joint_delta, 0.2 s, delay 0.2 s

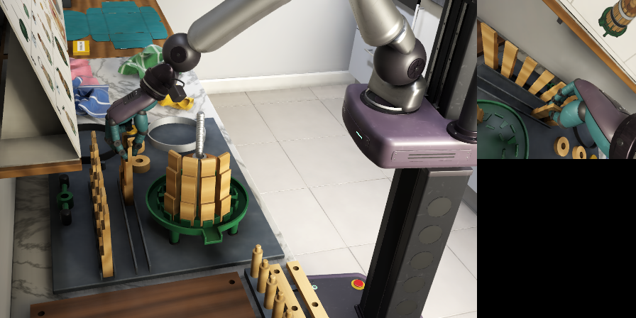R joints -21 42 -17 88 35 16 -27, 670 110 145, 0 0 -100, 99 14 0, 3, tips 16 36 124, 25 54 125, 9 54 125, -10 40 60, -20 38 54. Torso joints 752. Base. Camera 630 1134 791, -16 -83 -54, -99 14 7

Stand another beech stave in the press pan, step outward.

R473478458493512542496497t502527488i496487494m496486493r500500500l501500500
